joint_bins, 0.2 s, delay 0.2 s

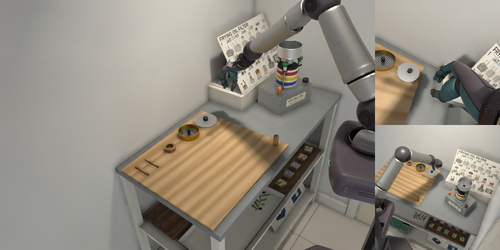R joints 37 47 5 84 10 11 -17, 610 -330 1059, 3 -2 -100, 90 -44 3, 24, tips 15 27 125, 23 66 125, 6 66 125, -10 40 66, -22 39 60. Torso joints 836. Base. Camera 198 854 1769, 39 -71 -59, -90 -42 -8

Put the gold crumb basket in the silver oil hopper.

119 143 133 116 125 126 125 63 128 128 128 128 128 128 128 128 128 128 128 128 128 128 128 128 128 128 128
